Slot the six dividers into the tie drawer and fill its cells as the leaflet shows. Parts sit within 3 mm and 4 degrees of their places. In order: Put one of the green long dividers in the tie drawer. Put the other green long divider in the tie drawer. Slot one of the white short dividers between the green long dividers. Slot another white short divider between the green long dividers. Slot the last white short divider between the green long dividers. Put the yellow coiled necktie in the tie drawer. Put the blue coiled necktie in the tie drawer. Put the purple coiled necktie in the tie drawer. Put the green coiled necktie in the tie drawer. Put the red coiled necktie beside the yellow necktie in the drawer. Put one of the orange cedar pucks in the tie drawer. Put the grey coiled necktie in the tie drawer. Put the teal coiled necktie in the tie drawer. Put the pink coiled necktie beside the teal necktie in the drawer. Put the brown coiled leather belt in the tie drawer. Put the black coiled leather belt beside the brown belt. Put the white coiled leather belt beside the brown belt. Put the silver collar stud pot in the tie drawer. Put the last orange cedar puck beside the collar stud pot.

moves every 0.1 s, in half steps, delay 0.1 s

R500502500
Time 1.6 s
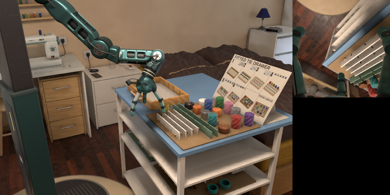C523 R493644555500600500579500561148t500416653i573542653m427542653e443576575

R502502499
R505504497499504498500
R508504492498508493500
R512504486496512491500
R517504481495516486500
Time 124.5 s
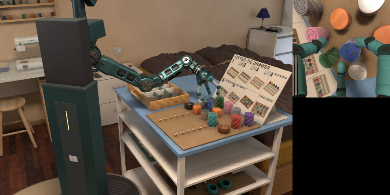C523 R583660613534591475427542553067t500459653i536521653m464521652e491638621

R500514500
R500508500
hold
hold
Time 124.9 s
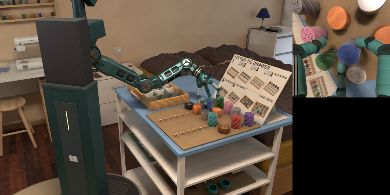C523 R583662613534591476426542553067t500459653i536521653m464521652e490639621

R500504500498502500500t500503500i498499500m502499500
R498506500t500509500i493496500m507496500
R500504502t500505500i495497500m504498500
Rt500505499i493496499m507496499
Rt500510497i487492496m513492496
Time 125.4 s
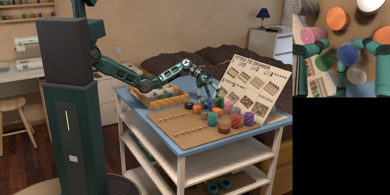C523 R583662613534591475427542553056t500465653i532518653m468518652e490639621

Rt500515495i481489493m520489493
R500500500i481489493m519489493
R500494500
R498474501
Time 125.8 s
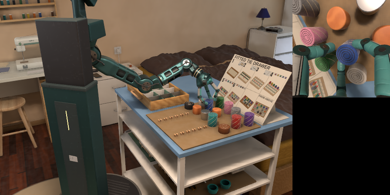C523 R583662613534591475427542553043t500479648i529517652m471517652e490639621

R495450505i482490493
R485428519
R470420538500498500500
R450436562
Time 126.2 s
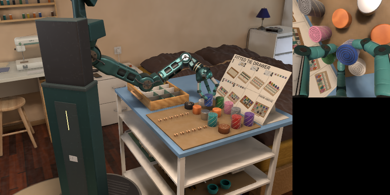C523 R582652615534591475427542553042t500480648i529517652m471517652e491636623

R433458581500496500500
R424480593
R421494596500496502500
R421502596500496502500
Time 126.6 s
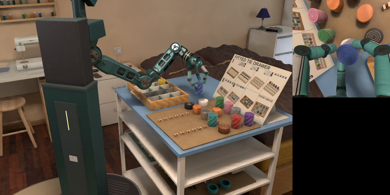C523 R569641631536590476426543552042t500480648i529517652m471517652e487638632

R422504594500496502500
R422508594500496502500
R424508595
R429514588500498500500
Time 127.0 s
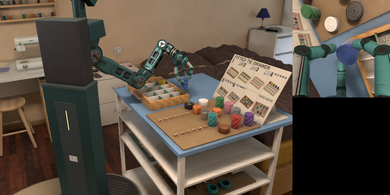C523 R552641652536590477424543549042t500480648i529517652m471517652e477641644

R438522576500496500500
R456530553
R474532533
R488524516
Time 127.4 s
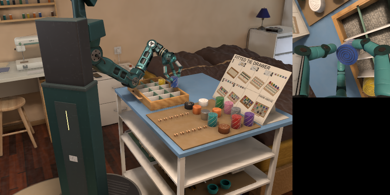C523 R539645668537590478423543547042t500480648i529517652m471517652e468643651

hold
hold
hold
hold
R498514500
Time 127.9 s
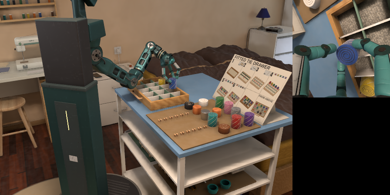C523 R537648670537590478423543547042t500480648i529517652m471517652e467644652

R498528501500500502500
R498542501
R500548500
R500544500
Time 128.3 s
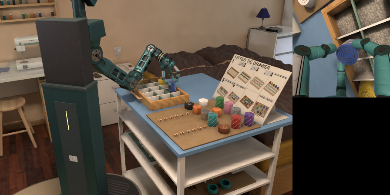C523 R537654670536591477423542547042t500480648i529517652m471517652e465646650

R500532500
R500522500
R500514500
hold
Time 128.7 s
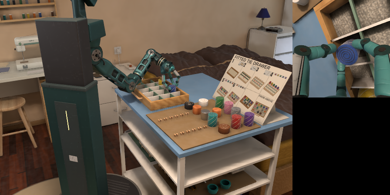C523 R537660670536591478423542547042t500480648i529517652m471517652e464649648

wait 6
Rt500498501i484491494m516491494
Rt500490503i493496497m507496497
Rt500482504i503502500m497502500
Rt500481503i507504500m493504500
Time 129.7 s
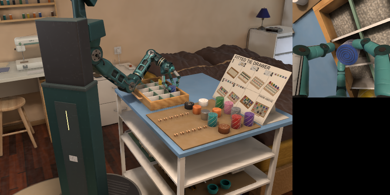C523 R537661670536591478423542547047t500474650i530517652m470517652e464649648

Rt500488502i507504501m493504501
hold
Ri501501500m498501500
hold
R498492500
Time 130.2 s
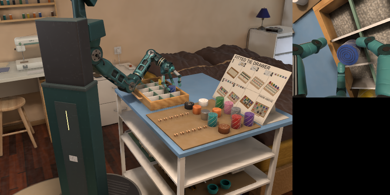C523 R537661670536591478423542547068t500459652i537521653m463521653e464649648

R498474500
R500454502
R500438502
R500432500
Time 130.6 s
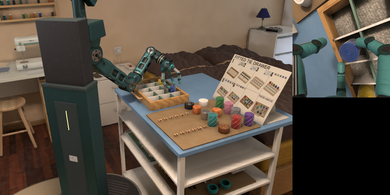C523 R536655670536591478423542547067t500459652i536521652m463521652e465647650

R500434500
R500452500
R500478500
hold
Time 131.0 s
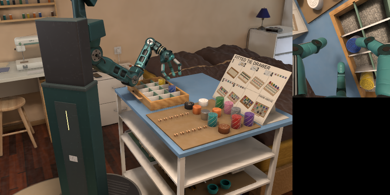C523 R536641670536591478423542547067t500459652i536521652m463521652e468641654

hold
hold
B500500495
B500500487
B500500477
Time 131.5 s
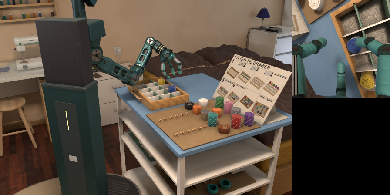C523 R537641669536591477423542548067t500459652i536521652m463521652e469641654

R502502499 B500500468
B500500460
B500500452
R500502498 B500500445
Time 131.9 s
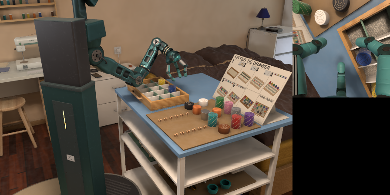C523 R545641656533591474428542555067t500459652i536521652m463521652e475641649

B500500438
B500500432
R500502498 B500500427
B500500423
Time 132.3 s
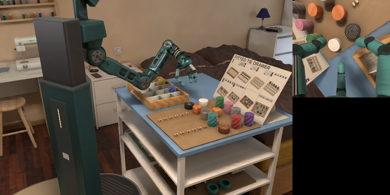C523 R557641629527591468440542568067t500459652i536521652m463521652e486641637

B500500421
B500500419
B500500417
B500500417
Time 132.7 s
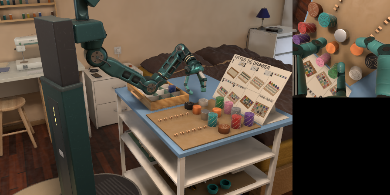C523 R564641590518591462461542582067t500459652i536521652m463521652e498641613

B500500419
R500502500 B500500422
B500500425
B500500429
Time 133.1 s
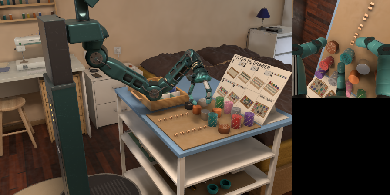C523 R562641559509591459479542588067t500459652i536521652m463521652e502641598

B500500435
B500500441
B500500448
R500502502 B500500456
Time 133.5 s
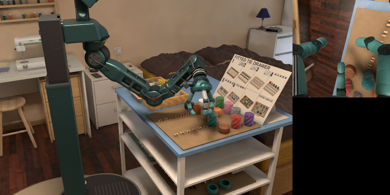C523 R553641529501591458497542591067t500459652i536521652m463521652e503641577

B500500465
R501502502 B500500473
R501502502 B500500482
R501502502 B500500491
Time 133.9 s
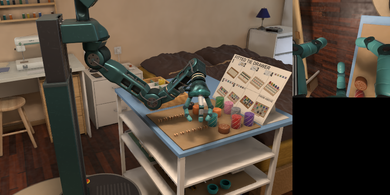C523 R548641517497591458505542591067t500459652i536521652m463521652e502641570

hold
hold
R520502513498490500500 B500500500
R542502529496478499500
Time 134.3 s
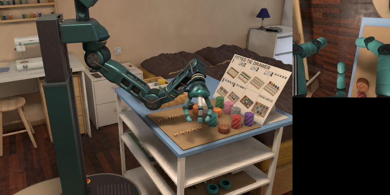C523 R548641517497591458505542590067t500459652i536521652m463521652e502641570

R566502543494468501500
R580502552492460500500
R591502559492454498500
R594504562493450496500
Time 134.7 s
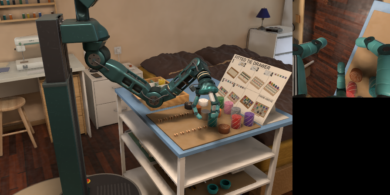C523 R563641527508588454482547587067t500459652i536521652m463521652e504640575

R596504562491450494500
R598502565491450494500
R599502565493448494500
R598502563494448492500
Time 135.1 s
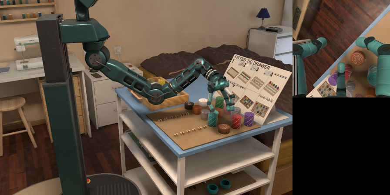C523 R585641541528585456454552571067t500459652i536521652m463521652e505639582

R598502561494448492500
R598504561494448490500
R598510561496450491500
R595520560496452491500
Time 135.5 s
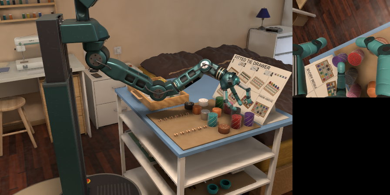C523 R606641555547582466433558547067t500459652i536521652m463521652e508635584

R584534551496456491500
R568546541498464491500
R543550525499476494500
R522546511501488496500
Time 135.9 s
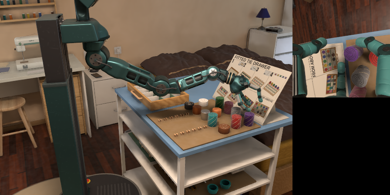C523 R623649566558579479426562525067t500459652i536521652m463521652e511629584

R507530504
R502512500500498498500
hold
hold
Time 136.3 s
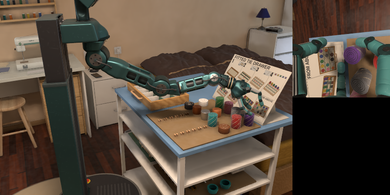C523 R625653567560578481426563522067t500459652i536521652m463521652e511629584

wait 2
R502502499
hold
R502502499
hold
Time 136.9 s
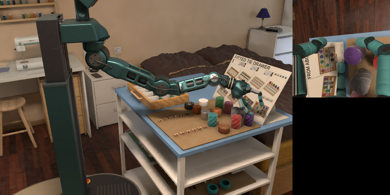C523 R625653566560578481426563523067t500459652i536521652m463521652e512628584

hold
hold
R500506508
R499510514
R498516516500498500500
